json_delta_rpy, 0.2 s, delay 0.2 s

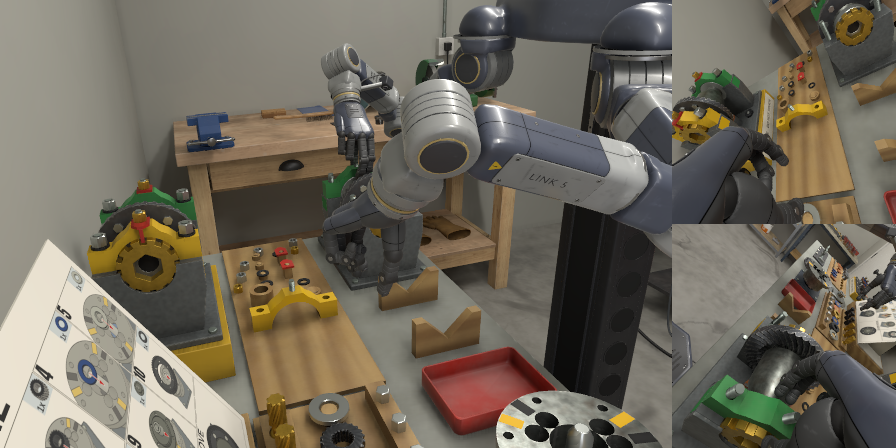R 375 -203 172, 9 -1 -100, -1 100 -2, 40, tips 15 19 125, 24 74 126, 6 74 125, -10 40 66, -21 39 59. L 529 301 189, 0 0 -100, -34 94 0, 24, tips 18 -31 125, 21 -86 126, 5 -54 97, -10 -40 66, -21 -39 60. Base. Camera 720 835 505, -25 -89 -39, -96 29 -5

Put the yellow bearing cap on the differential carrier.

{"right": {"position": {"x": 0.1, "y": -0.1, "z": 2.3}, "grip": 0.43, "index": {"index_x": 0.0, "index_y": 1.0, "index_z": 0.0}}, "left": {"position": {"x": 0.5, "y": -2.3, "z": -1.4}, "rotation": {"roll": 0.0, "pitch": 0.0, "yaw": -0.3}, "grip": 0.31, "middle": {"middle_x": 0.0, "middle_y": -5.3, "middle_z": 3.6}}}
